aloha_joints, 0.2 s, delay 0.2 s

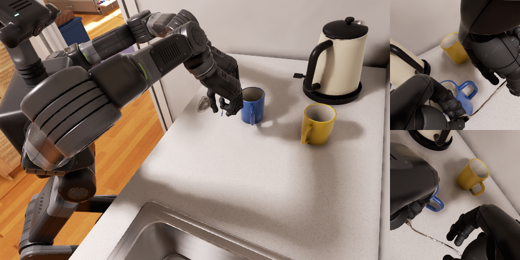R joints -31 142 48 106 -77 71 -102, 486 -208 135, -19 10 -98, 90 -38 -21, 20, tips 15 29 124, 24 64 125, 6 65 126, -10 40 66, -21 39 60. L joints 105 7 -79 81 -107 73 -132, 528 -125 124, -5 -9 -99, -86 51 -1, 0, tips 15 -40 124, 23 -52 125, 7 -52 125, -10 -43 56, -22 -42 51. Torso joints 227. Camera 322 -730 595, 11 72 -69, 94 -30 -16
[1.826, 0.115, -1.376, 1.418, -1.859, 1.276, -2.297, 0.00, 0.015, -0.040, 0.124, 0.023, -0.052, 0.125, 0.007, -0.052, 0.125, -0.010, -0.043, 0.056, -0.022, -0.042, 0.051, -0.536, 2.480, 0.838, 1.848, -1.342, 1.231, -1.774, 0.21, 0.015, 0.029, 0.124, 0.024, 0.064, 0.125, 0.006, 0.065, 0.126, -0.010, 0.040, 0.066, -0.021, 0.039, 0.060, 0.227]

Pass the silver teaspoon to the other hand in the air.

[1.825, 0.116, -1.376, 1.417, -1.859, 1.276, -2.297, 0.00, 0.017, -0.057, 0.117, 0.021, -0.042, 0.121, 0.006, -0.044, 0.121, -0.010, -0.044, 0.055, -0.021, -0.042, 0.051, -0.536, 2.483, 0.836, 1.848, -1.341, 1.231, -1.764, 0.06, 0.015, 0.037, 0.124, 0.024, 0.056, 0.125, 0.006, 0.056, 0.125, -0.010, 0.040, 0.066, -0.021, 0.039, 0.060, 0.227]
